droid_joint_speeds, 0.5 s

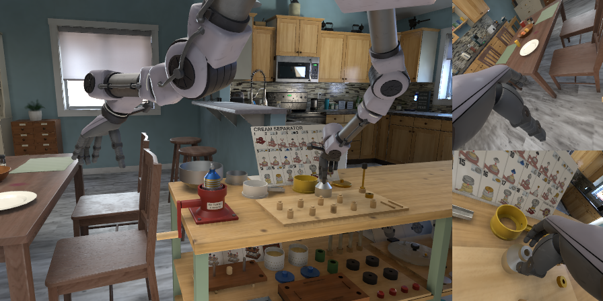R joints -20 40 51 0 -27 91, 183 -728 885, 0 0 -100, 25 -97 0, 44, tips 15 17 125, 23 77 126, 5 76 125, -11 40 66, -27 37 59. L joints 34 -19 55 157 54 -167, 641 -27 1046, 0 0 -100, -100 0 0, 96, tips 15 12 123, 26 -105 124, 5 -106 125, -16 -106 122, -40 -102 103. Torso joints 712. Base. Camera -34 564 1241, 45 -87 -19, -89 -46 0

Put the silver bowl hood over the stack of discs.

[0.00, 0.00, 0.00, 0.00, 0.00, 0.00, 0.74, 0.000, 0.024, 0.000, -0.003, -0.022, 0.000, 0.000, -0.021, 0.000, 0.000, 0.000, 0.000, 0.000, 0.000, 0.000, 0.00, 0.00, 0.00, 0.00, 0.00, 0.00, 0.00, 0.000, 0.000, 0.000, 0.000, 0.000, 0.000, 0.000, 0.000, 0.000, 0.000, 0.000, 0.000, 0.000, 0.000, 0.000, 0.000, 0.000, 0.000, 0.000]
